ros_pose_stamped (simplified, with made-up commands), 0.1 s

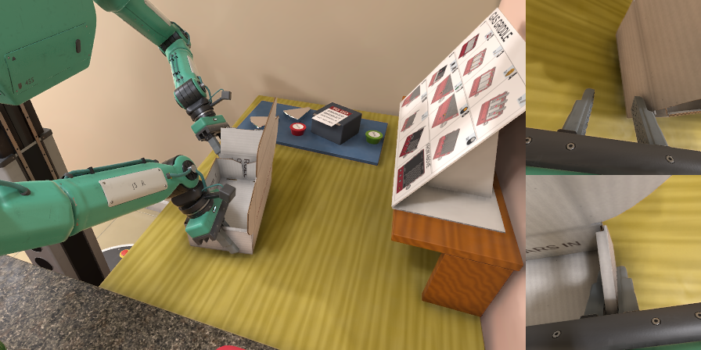R 572 -122 23, 51 6 -86, 10 -99 -1, 9. L 461 160 55, 66 -39 -64, -18 -92 36, 45. Base. Camera 771 -601 617, -21 76 -61, 96 27 0
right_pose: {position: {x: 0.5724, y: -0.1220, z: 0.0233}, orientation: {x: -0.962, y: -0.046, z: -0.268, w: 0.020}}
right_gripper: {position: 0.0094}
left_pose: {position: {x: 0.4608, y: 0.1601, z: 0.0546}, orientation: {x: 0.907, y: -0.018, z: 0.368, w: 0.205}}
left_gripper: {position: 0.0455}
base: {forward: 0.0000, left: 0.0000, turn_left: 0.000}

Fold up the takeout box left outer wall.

right_pose: {position: {x: 0.5719, y: -0.1216, z: 0.0220}, orientation: {x: -0.960, y: -0.054, z: -0.273, w: 0.015}}
right_gripper: {position: 0.0066}
left_pose: {position: {x: 0.4748, y: 0.1629, z: 0.0736}, orientation: {x: 0.917, y: 0.030, z: 0.331, w: 0.221}}
left_gripper: {position: 0.0457}
base: {forward: 0.0000, left: 0.0001, turn_left: 0.000}
